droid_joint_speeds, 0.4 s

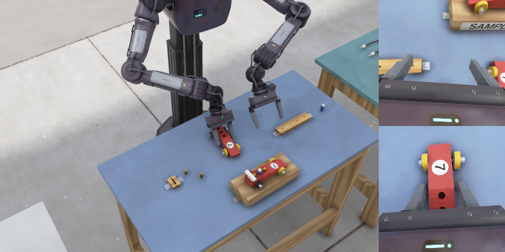R joints 37 37 -58 96 -48 -56 -77, 554 -132 26, 51 1 -86, 2 -100 0, 60. L joints 73 25 -92 90 -55 -49 -41, 607 49 101, 64 0 -77, 1 -100 0, 110. Torso joints 811. Base. Camera 1576 -770 1396, -62 29 -73, 44 90 -3

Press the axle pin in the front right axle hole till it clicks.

[0.04, -0.04, 0.30, 0.14, -0.62, -0.08, 0.34, 0.46, -0.07, -0.22, -0.06, -0.21, 0.11, -0.04, -0.03, 0.00, 0.000, 0.000, 0.000, 0.000]
